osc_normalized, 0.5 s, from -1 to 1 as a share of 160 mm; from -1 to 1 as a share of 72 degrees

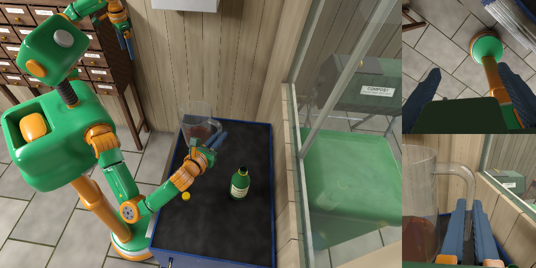R 411 -354 320, 92 35 -17, 37 -93 7, 9. L 337 181 388, 0 0 -100, 0 -100 0, 80. Camera 64 -731 976, 35 50 -79, 81 -59 -1

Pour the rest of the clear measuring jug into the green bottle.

[-0.059, -0.600, 0.297, -0.179, -0.041, -0.186, 1.00, 0.000, 0.000, 0.000, 0.000, 0.000, 0.000, -1.00]
